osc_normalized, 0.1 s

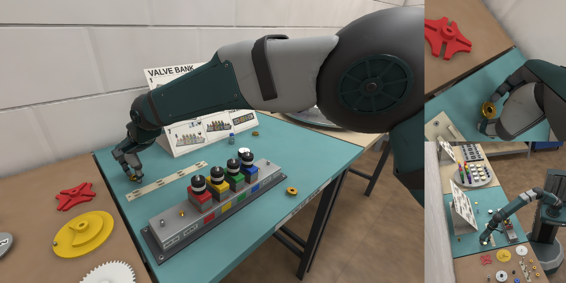R 529 -540 15, 0 -1 -100, 65 -76 0, 20, tips 15 22 124, 15 71 126, 6 44 74. Base. Camera 399 -56 360, -17 -86 -47, -98 21 -2

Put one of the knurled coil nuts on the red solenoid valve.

[0.000, 0.000, 0.000, 0.000, 0.000, 0.000, 0.74, 0.000, 0.000, 0.000, 0.000, 0.000, 0.000, 0.000, 0.000, 0.000, 0.000, 0.000, 0.000]
